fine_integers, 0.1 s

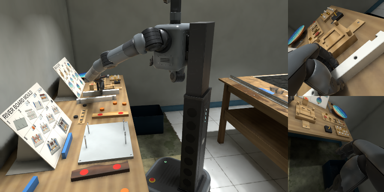R 373 -403 195, 0 0 -100, 100 0 0, 96, tips 17 -13 122, 29 106 123, 6 107 125, -18 107 121. L 670 -1 30, 0 0 -100, -57 82 0, 20, tips 17 -27 123, 25 -64 124, 6 -63 124, -14 -62 121. Base. Camera -429 1174 590, 48 -80 -36, -86 -50 -2
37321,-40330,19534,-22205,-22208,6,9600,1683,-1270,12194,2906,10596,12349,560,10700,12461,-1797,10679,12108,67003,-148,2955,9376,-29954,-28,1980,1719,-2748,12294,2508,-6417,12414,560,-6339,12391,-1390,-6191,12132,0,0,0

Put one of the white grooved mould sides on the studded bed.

37288,-40325,19563,-22209,-22213,0,9600,1682,-1267,12195,2905,10593,12350,560,10697,12462,-1797,10676,12109,66962,-66,6870,9393,-29969,-5,461,2196,-6448,10645,2308,-4217,11613,560,-5143,11979,-1345,-5644,11952,-2,0,1
